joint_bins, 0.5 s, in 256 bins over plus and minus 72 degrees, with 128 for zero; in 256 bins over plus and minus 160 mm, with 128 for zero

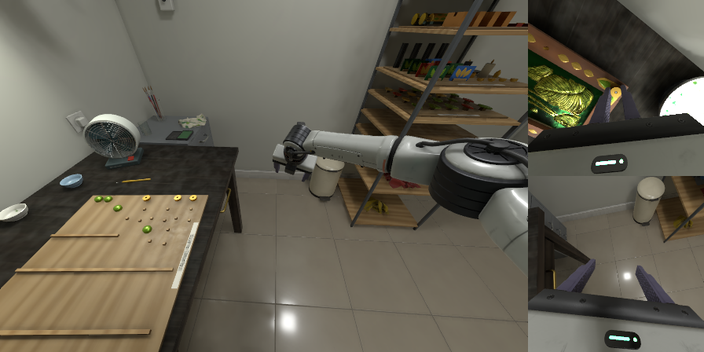R joints 92 4 -108 58 -108 59 79, 688 -21 86, 52 0 -85, -22 -97 -14, 96. L joints 98 114 -104 44 93 -83 -115, 24 819 58, 0 0 -100, 70 71 0, 23. Torso joints 298. Base. Camera 154 11 526, 75 10 -65, 14 -99 0

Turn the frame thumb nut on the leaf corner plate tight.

128 128 128 128 128 128 128 191 128 128 128 128 128 128 131 76 128 128 128 128
